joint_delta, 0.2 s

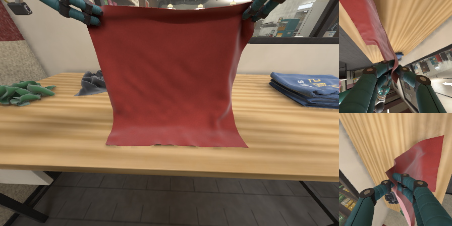R joints 73 61 -37 109 75 -90 -113, 525 -184 1100, 46 19 -87, -88 20 -43, 0, tips 0 -7 146, 12 2 146, -12 3 147. L joints 66 75 -48 96 -52 50 21, 531 170 1098, 29 -80 -52, 94 13 31, 0, tips 0 6 146, 12 -5 148, -12 -5 148. Torso joints 486. Base. Head 0 35. Camera 196 0 1060, 82 0 -57, 0 -100 0

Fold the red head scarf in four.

R492483483467475525466500t500509496i500493497m500492497 L503469487459481502481500t500490496i500509496m500510496 E500500
